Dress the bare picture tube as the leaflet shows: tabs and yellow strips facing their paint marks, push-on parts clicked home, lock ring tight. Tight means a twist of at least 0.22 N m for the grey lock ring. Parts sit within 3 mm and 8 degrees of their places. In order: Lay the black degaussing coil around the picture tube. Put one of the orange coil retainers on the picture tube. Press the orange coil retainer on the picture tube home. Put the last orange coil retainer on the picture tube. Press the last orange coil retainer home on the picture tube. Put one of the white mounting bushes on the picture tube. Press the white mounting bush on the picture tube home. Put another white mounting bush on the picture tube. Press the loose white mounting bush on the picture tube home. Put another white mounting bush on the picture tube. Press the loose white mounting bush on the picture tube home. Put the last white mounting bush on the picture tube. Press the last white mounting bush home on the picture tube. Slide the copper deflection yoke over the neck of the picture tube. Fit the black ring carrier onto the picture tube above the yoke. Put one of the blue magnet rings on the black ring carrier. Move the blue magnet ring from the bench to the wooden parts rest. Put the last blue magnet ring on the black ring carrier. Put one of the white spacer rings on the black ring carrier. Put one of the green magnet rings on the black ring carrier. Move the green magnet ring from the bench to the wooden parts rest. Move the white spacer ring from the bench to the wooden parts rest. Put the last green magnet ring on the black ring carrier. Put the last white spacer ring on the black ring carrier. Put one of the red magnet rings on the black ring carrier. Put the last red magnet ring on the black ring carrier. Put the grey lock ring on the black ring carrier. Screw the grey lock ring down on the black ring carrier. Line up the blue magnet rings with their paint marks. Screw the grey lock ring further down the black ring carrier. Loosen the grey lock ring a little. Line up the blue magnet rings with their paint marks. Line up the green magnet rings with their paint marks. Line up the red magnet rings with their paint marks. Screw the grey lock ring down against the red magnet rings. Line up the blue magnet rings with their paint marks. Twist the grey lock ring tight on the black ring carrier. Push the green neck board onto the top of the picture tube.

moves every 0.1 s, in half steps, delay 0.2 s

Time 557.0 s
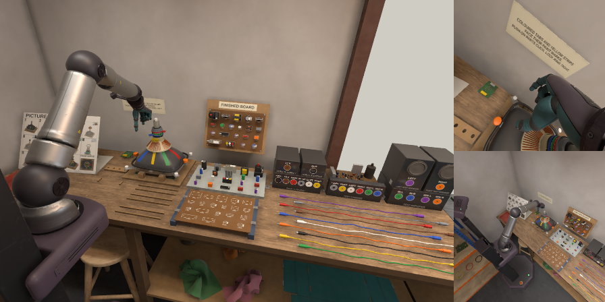C528 R386626545487599501509501600051t515502624i515592626m506543575r490540566l479539560e395535437

R402618553503512514500
R409614548503512514500
R420602542502510512500
R432588535504508509500
R450566526503506507500
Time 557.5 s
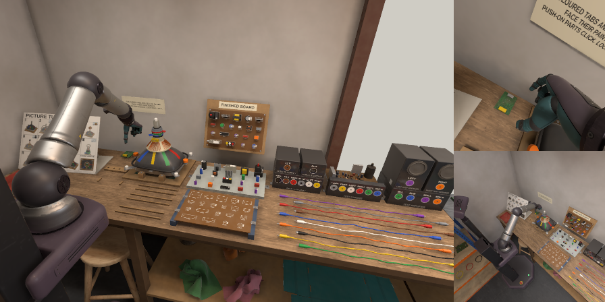C528 R367649556478597503517501599051t515502624i515592626m506543575r490540566l479539560e383554451

R469538514
R487516505
hold
hold
hold
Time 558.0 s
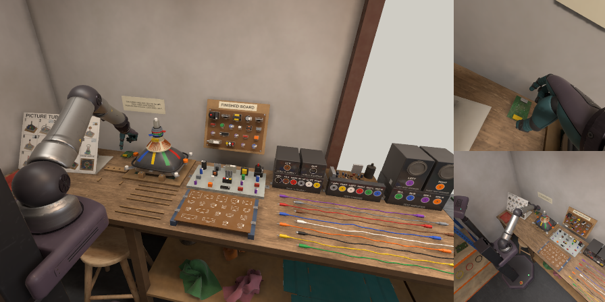C528 R360657560475597505520500598051t515502624i515592626m506543575r490540566l479539560e379562454

hold
hold
R504496499
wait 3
R501518497
R502536499500498500500
R502552499
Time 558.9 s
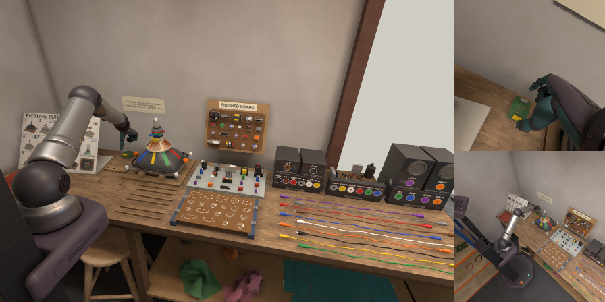C528 R360658560475597505520500598051t515502624i515592626m506543575r490540566l479539560e379562454

R502552499
R502544499
R501536497
R501528497
R501520497t500505500i500495500
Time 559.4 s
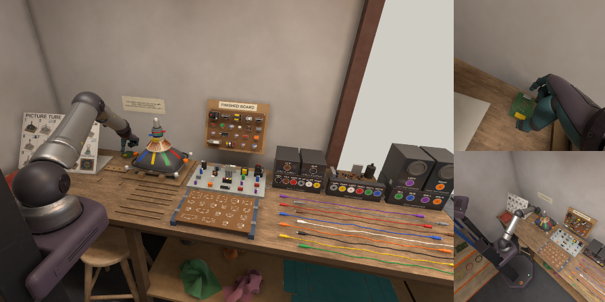C528 R360667561475597504519500598051t515502624i515592626m506543575r490540566l479539560e379569457

R501514497
R501510497
Rt500504500i500495500
Rt500504500
Rt500504500i500495500
